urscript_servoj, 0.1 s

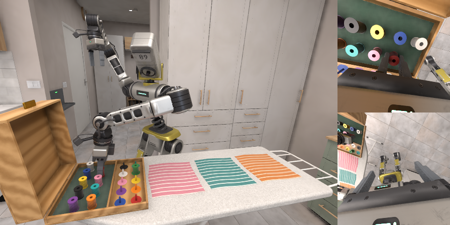R joints 163 25 -118 82 -28 109 -129, 316 -129 1338, 0 0 -100, 0 -100 0, 110. L joints 101 43 -115 98 93 -65 19, 484 192 916, 11 -8 -99, -57 -82 0, 25. Torso joints 418. Base. Camera 708 748 1310, -72 -64 -26, -67 74 2
servoj([2.8404, 0.4298, -2.0623, 1.4281, -0.4961, 1.9081, -2.2493]) # right
rq_move(0) # right
servoj([1.7689, 0.7558, -2.0004, 1.7157, 1.6288, -1.1336, 0.3230]) # left
rq_move(197) # left
set_torso([0.418])
set_base([0.000, 0.000, 0.0000])

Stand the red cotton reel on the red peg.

servoj([1.7961, 0.7641, -1.9803, 1.7225, 1.6523, -1.1698, 0.3161]) # left
rq_move(209) # left
set_base([0.000, 0.000, 0.0001])
